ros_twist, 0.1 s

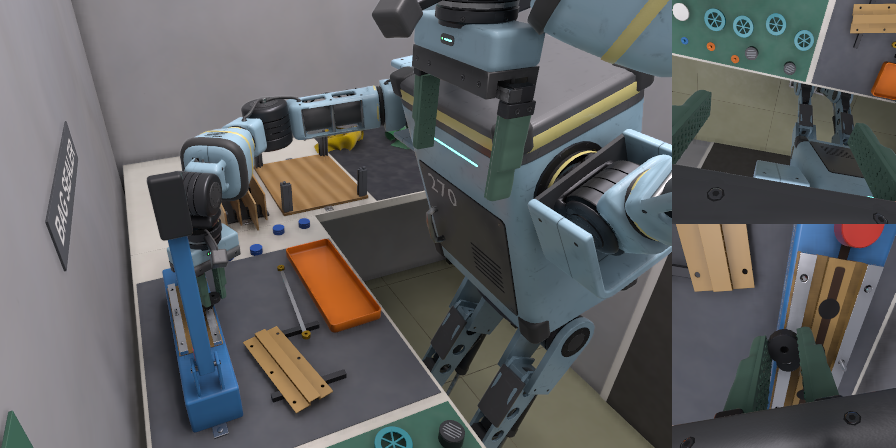R 553 -84 961, 0 0 -100, 92 39 0, 22. L 335 289 1344, 0 0 -100, 0 -100 0, 110. Base. Camera 592 634 1529, -31 -79 -53, -93 37 -1

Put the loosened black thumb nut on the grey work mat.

right_twist: {linear: {x: -0.204, y: 0.114, z: -0.037}, angular: {x: -0.02, y: -0.07, z: -0.08}}
right_gripper: {position: 0.000}
left_twist: {linear: {x: 0.000, y: 0.000, z: 0.000}, angular: {x: 0.00, y: 0.00, z: 0.00}}
left_gripper: {position: 0.110}
cmd_vel: {linear: {x: 0.000, y: 0.000}, angular: {z: 0.00}}
